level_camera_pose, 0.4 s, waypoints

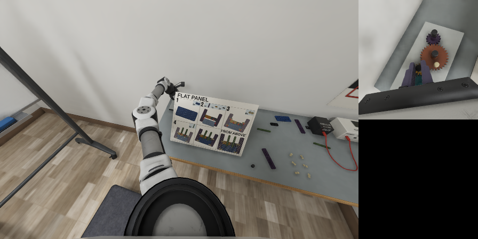R 32 625 728, 57 79 24, 38 0 -93, 15. Base. Camera 686, 0 76 65, 100 0 0
R508656432557579524538500407015 B500500500

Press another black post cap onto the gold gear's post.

R508656432557579524538500408030
